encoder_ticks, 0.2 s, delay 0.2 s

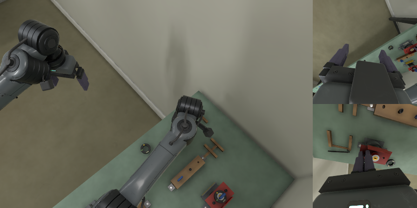R joints 15 8 29 72 -21 -89 -82, 473 -463 85, 0 0 -100, -96 29 0, 8. L joints 33 -16 -38 77 23 -115 19, 504 -74 293, 0 0 -100, 0 -100 0, 94. Torso joints 602. Base. Camera 175 -411 910, 43 7 -90, 16 -99 0
2214,2145,2374,2872,1805,1032,1121,8,2426,1869,1613,2930,2305,745,2267,94,602,0,0,2048

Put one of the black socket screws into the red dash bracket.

2212,2126,2331,2885,2094,1030,1493,0,2426,1869,1614,2930,2305,745,2267,94,602,0,0,2048
